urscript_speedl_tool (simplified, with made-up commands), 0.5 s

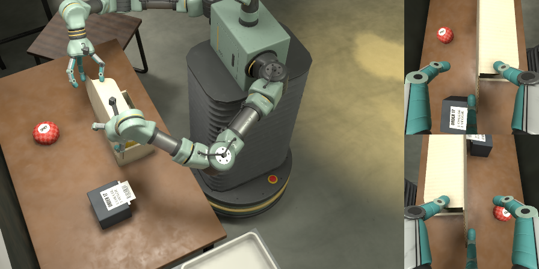R -414 1330 1129, 12 80 -59, -99 13 -2, 90, tips 0 -54 147, 46 26 147, -46 27 147. L -299 1330 903, -41 80 44, 60 -12 79, 90, tips 0 54 147, 45 -27 147, -46 -27 146. Base. Camera 1553, 0 83 56, 100 0 0

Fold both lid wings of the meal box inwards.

right: speedl(in_tool([-0.029, -0.007, 0.015, 0.11, 0.14, 0.53]), a=5)
right: rq_move(94)
right: set_thumb([0.000, 0.002, -0.001])
right: set_index([0.000, 0.000, 0.000])
right: set_middle([-0.001, -0.002, -0.001])
left: speedl(in_tool([-0.029, 0.005, 0.015, -0.12, 0.14, -0.53]), a=5)
left: rq_move(94)
left: set_thumb([0.000, -0.002, 0.000])
left: set_index([0.000, 0.000, 0.000])
left: set_middle([0.000, 0.000, 0.000])
set_base([0.000, 0.000, 0.000])
